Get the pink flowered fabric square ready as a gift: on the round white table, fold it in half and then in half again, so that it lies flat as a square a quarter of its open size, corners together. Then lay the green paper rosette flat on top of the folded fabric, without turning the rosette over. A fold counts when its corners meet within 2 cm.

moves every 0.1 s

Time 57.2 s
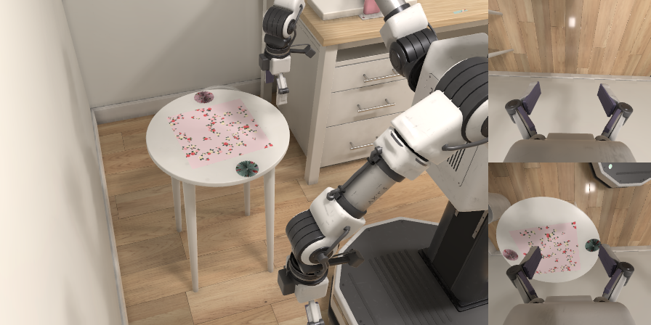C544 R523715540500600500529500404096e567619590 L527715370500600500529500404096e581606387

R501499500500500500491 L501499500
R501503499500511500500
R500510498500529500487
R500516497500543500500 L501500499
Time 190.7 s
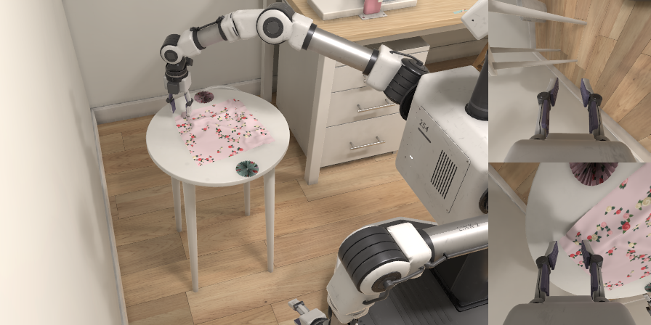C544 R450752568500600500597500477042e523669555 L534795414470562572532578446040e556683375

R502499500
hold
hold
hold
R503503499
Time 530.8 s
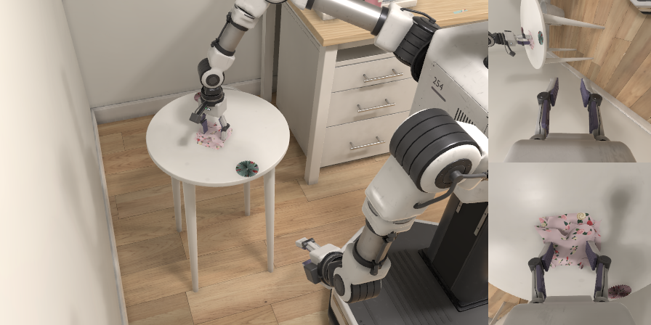C544 R478757546500600500411500546057e523638552 L535732414470562572531578446040e567621378

R501502500500500500490
R502502500500500500505
R502503500500500500509
hold
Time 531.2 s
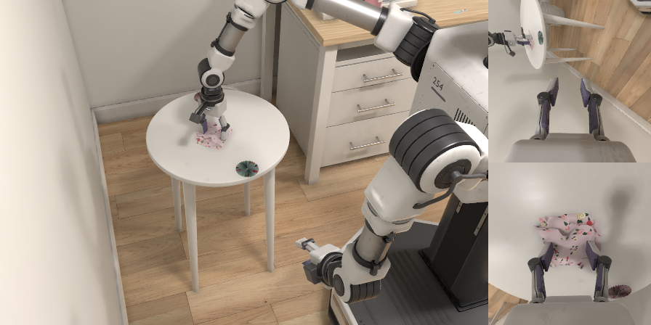C544 R477758546500600500411500546059e523638552 L534732414470562572532578446040e567621378

hold
R502502500500500500497
hold
hold
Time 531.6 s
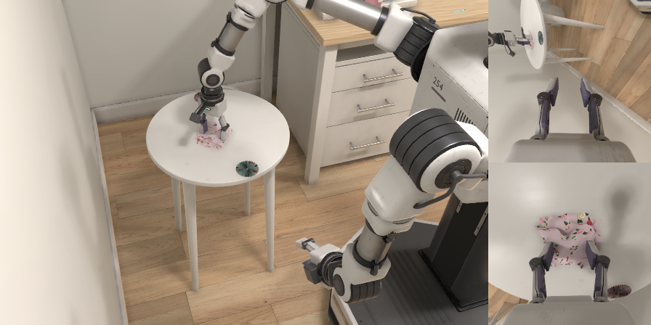C544 R478757546500600500411500546057e523638552 L535732414470562572531578446040e567621378

R502495500500500500505
R502487500
R501481498
R501480495500500500490
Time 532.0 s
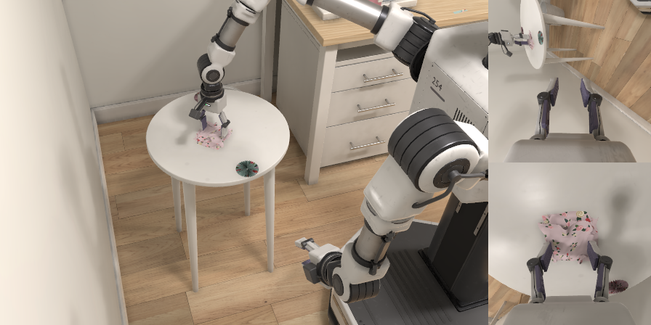C544 R478753546500600499411500546062e524635553 L534732414471562572532578446040e567621378

R501483489500500500479
R500488485501500500464
R500496482
R500504483
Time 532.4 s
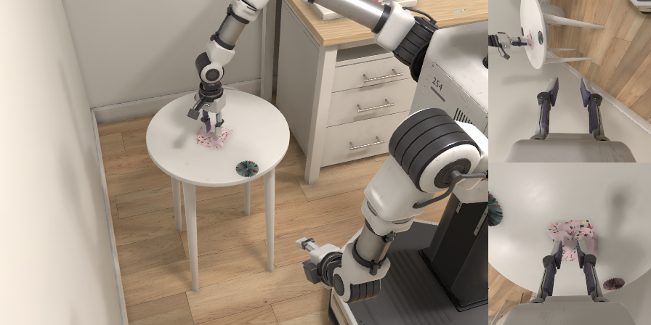C544 R477750540500600500411500546026e524632550 L534732414470562572532578446040e567621378

R501512489
R501515496
R501516499
R501513500499500500507
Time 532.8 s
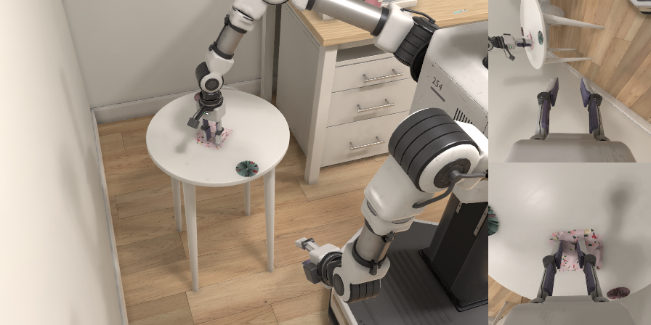C544 R477756538500600500411500546026e522636546 L534732414470562572532578446040e567621378

R501508500
hold
R501502500
hold
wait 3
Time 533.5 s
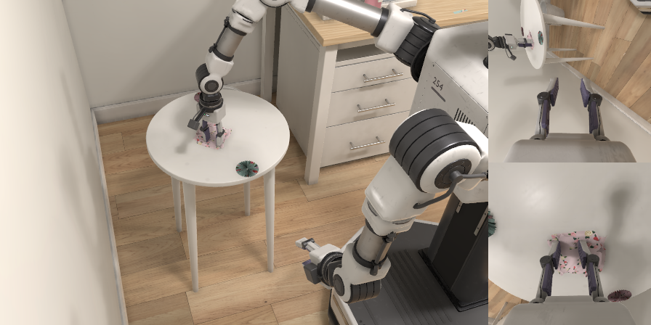C544 R477757538500600500411500546033e521637545 L535732414470562572531578446040e567621378

R502494500500500500503
R502486500500500500510
R501479501501500500500
R501477503503500499522
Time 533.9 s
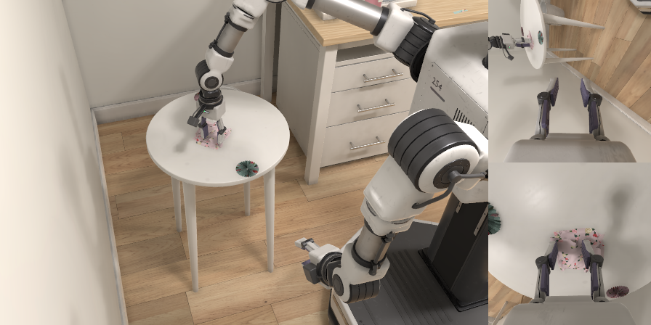C544 R477754538500600500411500546043e523634547 L534732414471562572532578446040e567621378

R501478509506500497500
R500481514510500495530
R501487519514500493500
R503493520516500492500
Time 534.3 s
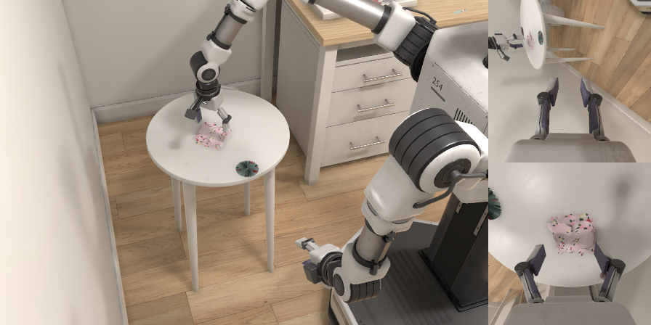C544 R477746543506599511411500546084e524631545 L534732414470562572532578446040e567621378

R503497515511500495500
R502498507505500498500
hold
hold
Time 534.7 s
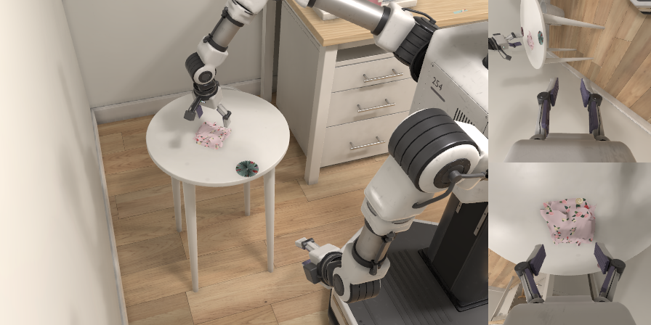C544 R477745547511597521411500546084e523632544 L534732414470562572532578446040e567621378

hold
R496499496497493501491
R491499494494485502483
R488499493493481503500
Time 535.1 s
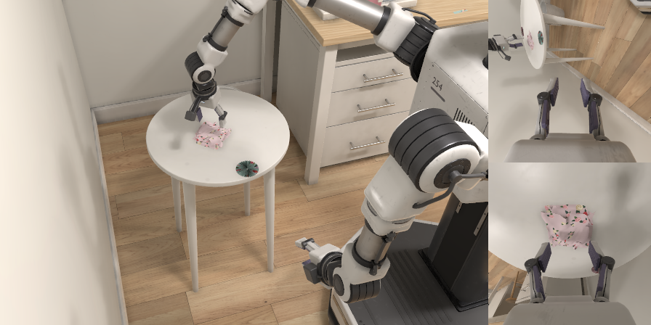C544 R476745546508598518407501538067e523632544 L534732414470562572532578446040e567621378

R488499494493481503493
R488499495493481502500
R487500495493481502492
R487502495493481501500
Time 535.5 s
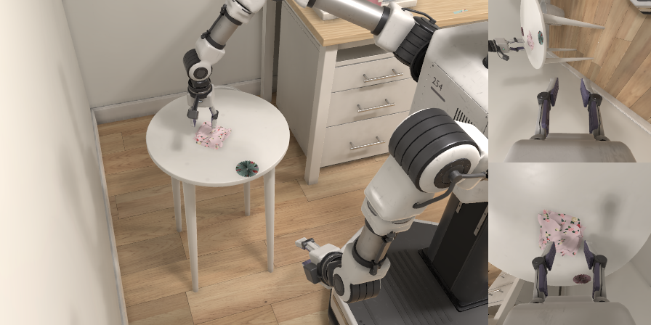C544 R470746544502599510401501512051e523633545 L534732414470562572532578446040e567621378

R487504496493481501493
R486506497493480500500
R487507497494481500500
R491505497496487500500
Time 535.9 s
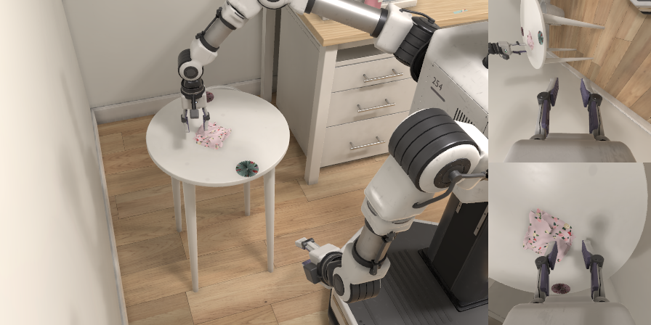C544 R465748543501600501401501486044e521638545 L534732414470562572532578446040e567621378

hold
hold
hold
hold
hold
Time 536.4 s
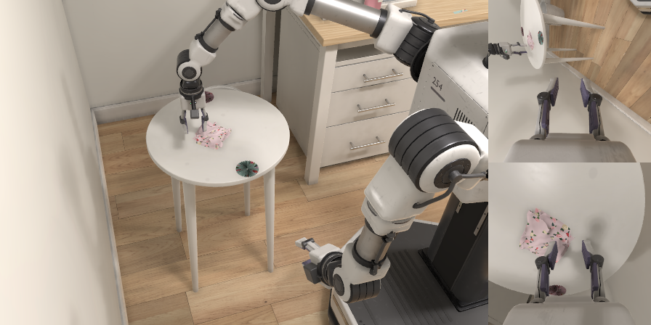C544 R463749542500600500402500481044e520639545 L534732414470562572532578446040e567621378

R503503500500500500480
R504508499500500500474
R504511499
R502511499
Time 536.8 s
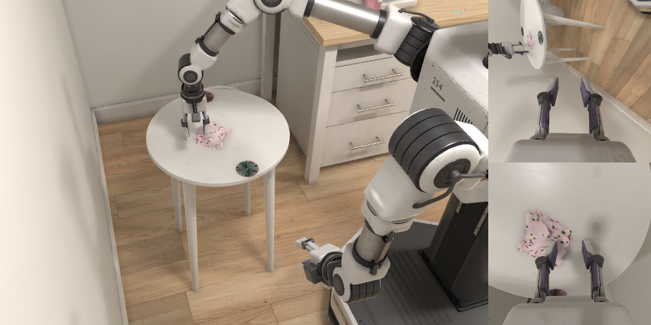C544 R464752542501600500402500481044e520641544 L534732414470562572532578446040e567621378

R501510500
R501510500
R501509500
R501507499
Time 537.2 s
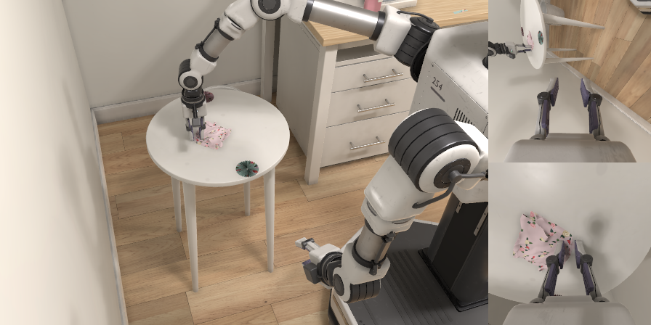C544 R464756542501600500402501481018e519644543 L534732414470562572532578446040e567621378

R501504499
R502503500500500500494
R503503500
R503503500500500501497
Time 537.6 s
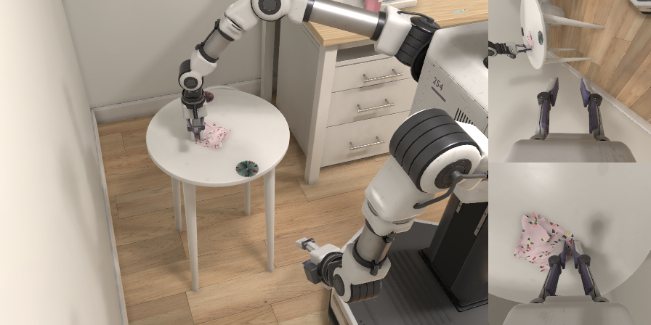C544 R465757542501600500402501481009e519645543 L535732414470562572531578446040e567621378

R504503500
R504503501500500500497
R505503501
R504503501
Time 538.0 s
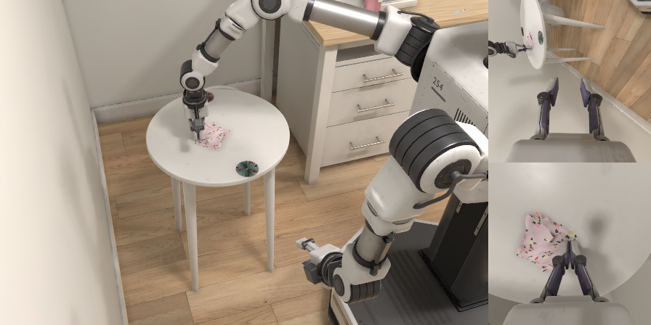C544 R465757542500600500402500481002e519644543 L534732414470562572532578446040e567621378

R505503501
hold
hold
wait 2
R503502500500500500507
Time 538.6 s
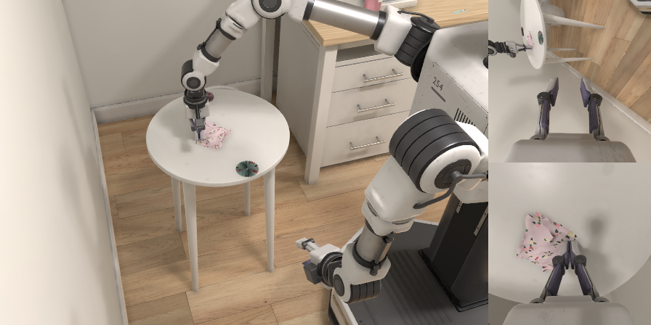C544 R466757543500600500402500481002e519644544 L534732414470562572531578446040e567621378

hold
hold
hold
hold
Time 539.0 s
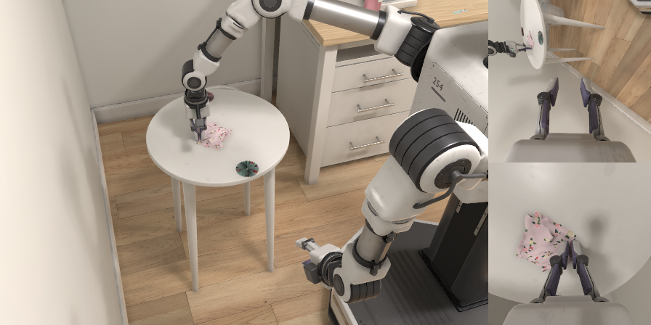C544 R466757543500600500402500481007e519643544 L534732414470562572531578446040e567621378

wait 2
R501499500
R501496500500501500504
R501493500
R502490500500500500511
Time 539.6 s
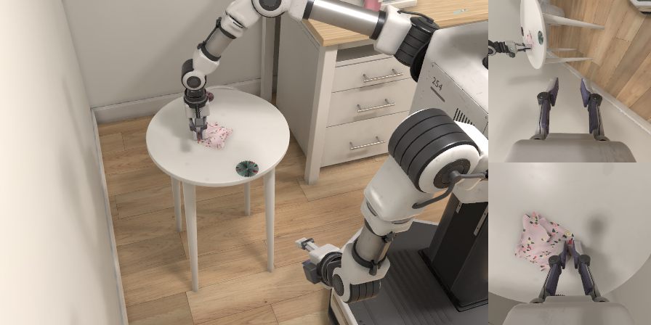C544 R466756543501600500402500481012e519643544 L534732414471562572532578446040e567621378

R502487500
R501486500500500500538
R498484500
R495484501
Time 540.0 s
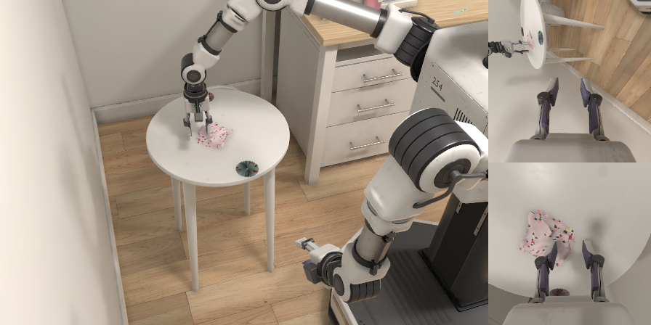C544 R466751543500600500402500481058e521639546 L534732414470562572532578446040e567621378

R496489501
hold
hold
hold
hold
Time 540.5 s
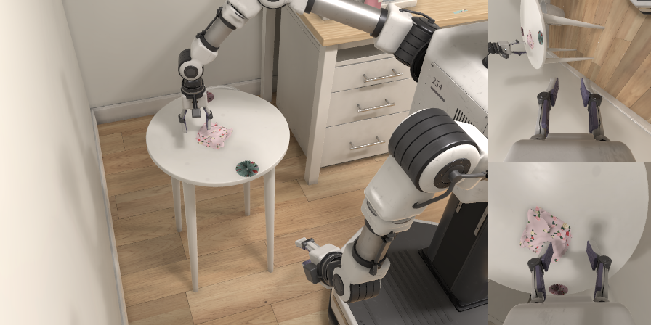C544 R465749543501600500402501481060e521638546 L534732414470562572532578446040e567621378

R503497501505505501505
R505495504510510502511
R507494505513513501500
R507495506513514500504
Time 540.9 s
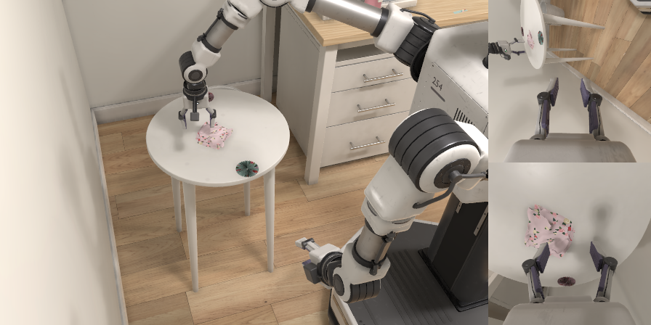C544 R466747544500599510400500492071e521636543 L534732414470562572532578446040e567621378

R507496506514514500500
R507497506514513500504
R507498506514513499500
R507498506513513499500
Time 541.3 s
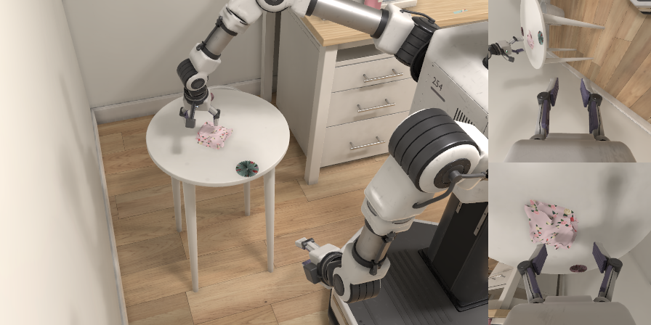C544 R469747547505595530401501513080e520636538 L534732414470562572532578446040e567621378

R506499506513514499500
R506499506514514498504
R506501506514513497500
R506501506514512496500
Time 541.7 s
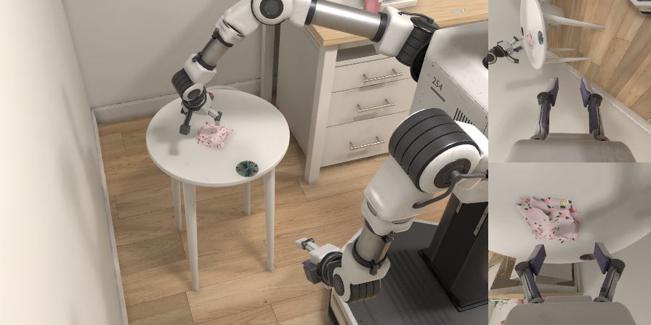C544 R470747550514588545405500531084e518641532 L534732414470562572532578446040e567621378

R506502506514512495500
R505503506514511494500
R505504506514511494500
R505505505514510493503
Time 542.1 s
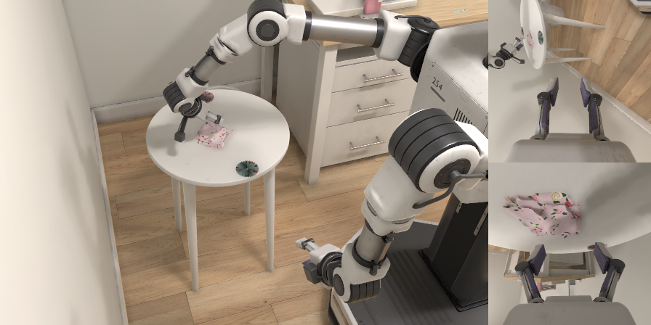C544 R472748552527579556410500544084e515652526 L534732414470562572532578446040e567621378

R505505505515510492503
R505505505514509492500
R504503503509506495500
hold
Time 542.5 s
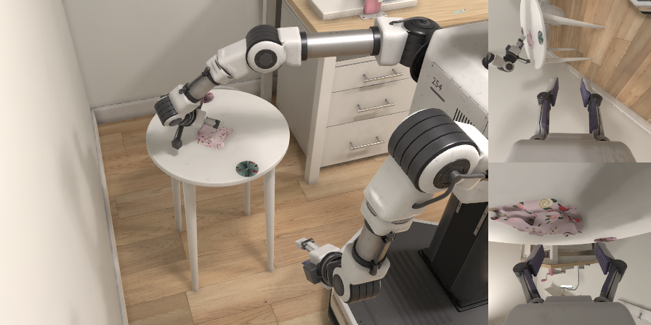C544 R473751554542565564416500555087e514668522 L534732414470562572532578446040e567621378

hold
hold
hold
hold
R501495498494495503487
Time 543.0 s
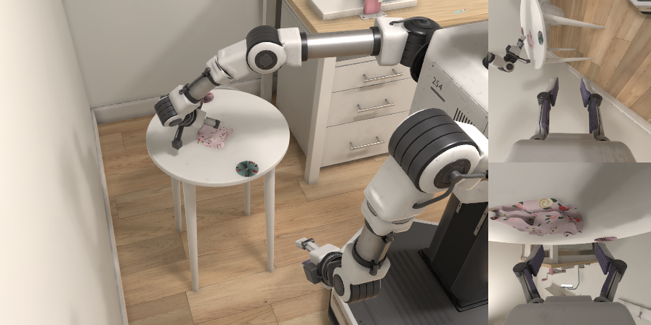C544 R473751554542564564416500555087e514669522 L534732414470562572532578446040e567621378

R501491496488491505475
R502487494485488507500
R502489494485488507483
R501491493485488506500
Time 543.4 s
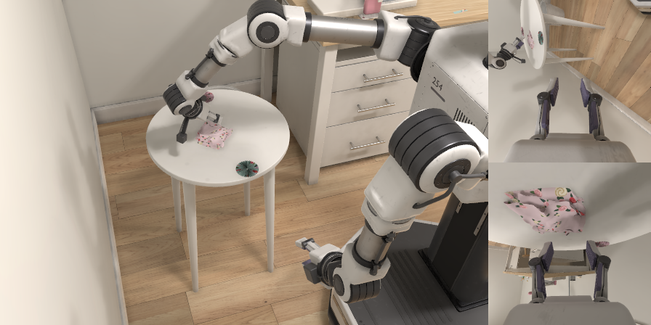C544 R473748552530576558410501544058e516650526 L534732414471562572531578446040e567621378

R501493494485488506490
R501494494485487506500
R501495494485487506493
R500497493486486506500
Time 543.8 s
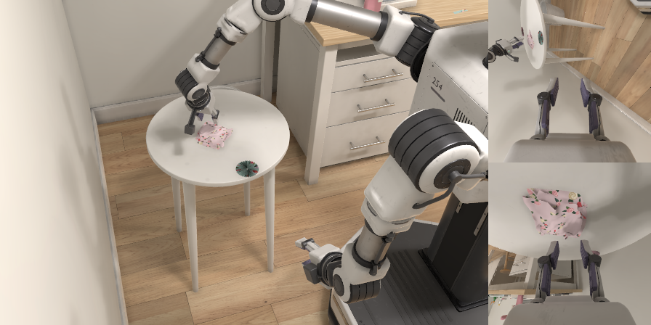C544 R473745550512589543403501525034e519637533 L534732414471562572531578446040e567621378

R500498494486487505494
R500499494486487505500
R501500494485486505494
R501502494486486505500
